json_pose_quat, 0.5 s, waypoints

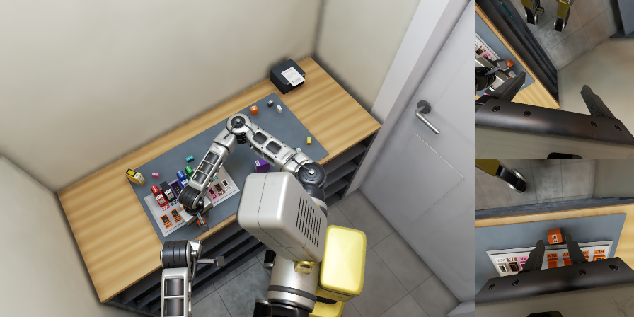R 407 -97 74, 0 0 -100, 59 81 0, 42. L 318 126 328, 0 0 -100, 0 100 0, 110. Base. Camera 97 259 1301, 17 -45 -88, -97 -24 -6
{"right": {"position": [0.407, -0.097, 0.074], "rotation": [0.002, 0.312, 0.950, 0.002], "gripper": 0.042}, "left": {"position": [0.318, 0.126, 0.328], "rotation": [0.000, 0.000, -1.000, 0.000], "gripper": 0.110}, "base": [0.000, 0.000, 0.000]}

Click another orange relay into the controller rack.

{"right": {"position": [0.408, -0.097, 0.045]}, "left": {"position": [0.317, 0.126, 0.328]}}
